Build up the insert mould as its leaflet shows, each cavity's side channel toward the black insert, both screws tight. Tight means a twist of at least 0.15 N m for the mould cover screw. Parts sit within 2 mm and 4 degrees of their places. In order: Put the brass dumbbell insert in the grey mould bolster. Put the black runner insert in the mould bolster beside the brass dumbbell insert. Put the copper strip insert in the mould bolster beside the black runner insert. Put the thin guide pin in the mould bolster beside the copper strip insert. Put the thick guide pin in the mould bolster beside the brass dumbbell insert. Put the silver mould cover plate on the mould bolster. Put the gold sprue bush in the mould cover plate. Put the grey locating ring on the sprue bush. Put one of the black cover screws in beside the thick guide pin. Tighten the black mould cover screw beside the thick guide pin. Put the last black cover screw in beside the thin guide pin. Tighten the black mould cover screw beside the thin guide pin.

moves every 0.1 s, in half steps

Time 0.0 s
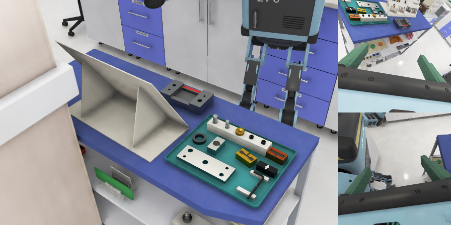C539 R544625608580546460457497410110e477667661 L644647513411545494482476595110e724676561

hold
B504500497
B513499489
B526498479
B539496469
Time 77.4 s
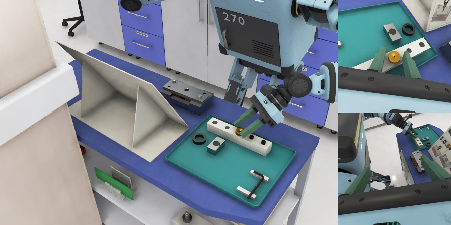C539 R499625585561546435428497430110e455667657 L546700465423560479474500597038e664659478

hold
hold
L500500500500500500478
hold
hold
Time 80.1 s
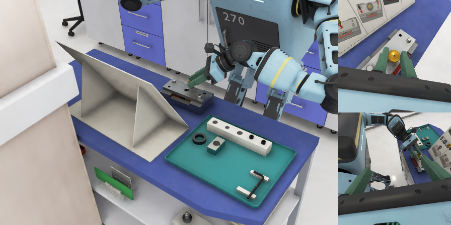C539 R499625585561546435428497430110e455667657 L511692520421560511514500599026e618675473

L476504497500502500500
L477508499
L484510500
hold
L500502500
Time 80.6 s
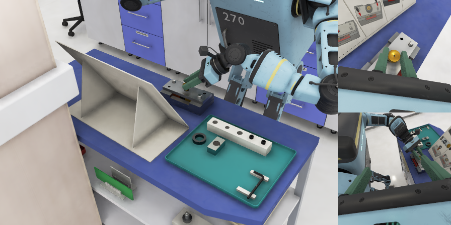C539 R499625585561546435428497430110e455667657 L506694519421560512515500599026e614676474

hold
hold
hold
L500504500
L500510500
L500512500
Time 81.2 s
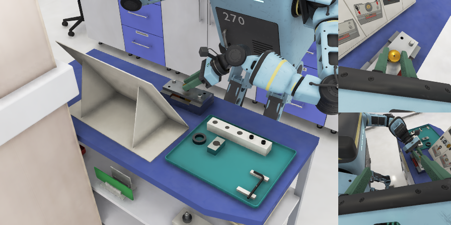C539 R499625585561546435428497430110e455667657 L507695519421560512515500599026e615676474

L500512500
L501510498
L501512498
hold
L501506498
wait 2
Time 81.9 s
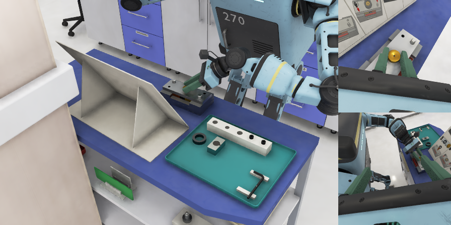C539 R499625585561546435428497430110e455667657 L507697519421560512515500599026e616678475

L501504498501500498514
L501500498500500500512
hold
hold
hold
L501476496
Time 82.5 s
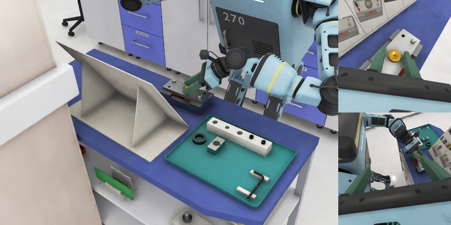C539 R499625585561546435429497430110e455667657 L507697519421560512515500599038e616678475

L502456486
L511454451e524452476
L519466414
L525478389
L527490386500504500500
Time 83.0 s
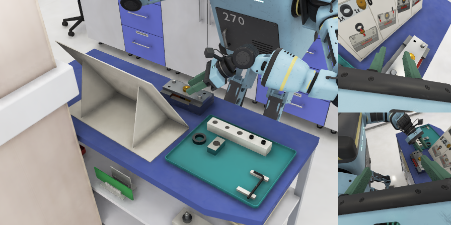C539 R499625585561546435428497430110e455667657 L510687503421560512515500599038e625667469

L525496395500512500500
L523500406500522503500
L521506412499528504516
L521512415499528504500e513510506
L521518420500530503500e496532510
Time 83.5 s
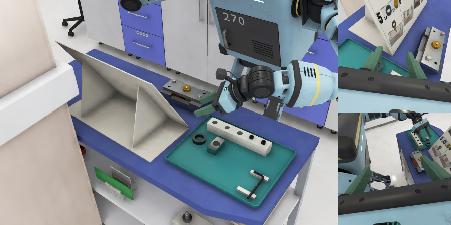C539 R499625585561546435428497430110e455667657 L517688478423558528534500594054e635662469

L523534425502534504500e481538510
L521556430502536504500
L515562449502528504500
L507558477500516503500
L502538494
